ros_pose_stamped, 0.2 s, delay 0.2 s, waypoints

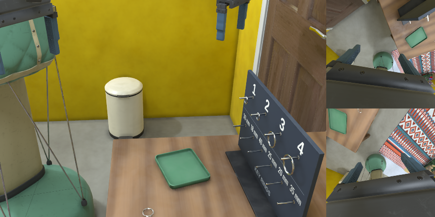R 644 -275 1154, 0 0 -100, 0 -100 0, 110. L 804 252 1101, 0 0 -100, 0 -100 0, 110. Camera 1218 -625 1406, -51 69 -50, 80 59 0
right_pose: {position: {x: 0.6442, y: -0.2746, z: 1.1544}, orientation: {x: 1.000, y: 0.000, z: 0.000, w: 0.001}}
right_gripper: {position: 0.1100}
left_pose: {position: {x: 0.8037, y: 0.2520, z: 1.1015}, orientation: {x: 1.000, y: 0.000, z: 0.000, w: 0.000}}
left_gripper: {position: 0.1100}

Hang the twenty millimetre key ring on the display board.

right_pose: {position: {x: 0.6502, y: -0.2646, z: 1.1495}, orientation: {x: 1.000, y: 0.000, z: 0.000, w: 0.001}}
right_gripper: {position: 0.0646}
